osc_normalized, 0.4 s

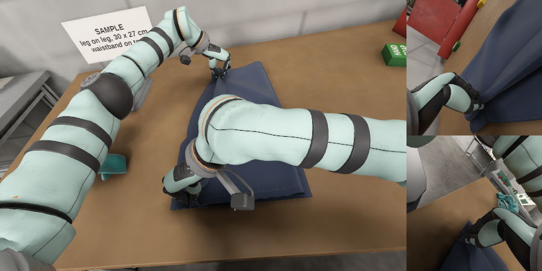R 350 175 823, 0 0 -100, -45 89 -1, 0, tips 13 30 105, 18 43 106, 4 44 106. L 764 262 826, 13 6 -99, -45 89 -1, 0, tips 12 -28 105, 18 -40 105, 3 -41 104. Base. Head 26 32. Camera 257 40 1177, 53 37 -76, 41 -90 -15

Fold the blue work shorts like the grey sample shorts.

[-0.002, 0.008, -0.008, 0.000, 0.000, 0.000, 1.00, 0.000, -0.003, 0.010, 0.000, 0.000, 0.000, 0.000, 0.000, 0.000, -0.001, 0.004, -0.003, 0.000, 0.000, 0.000, 1.00, -0.005, 0.000, 0.007, 0.000, 0.000, 0.000, 0.000, 0.000, 0.000, 0.000, 0.000, 0.000, 0.000, 0.000]
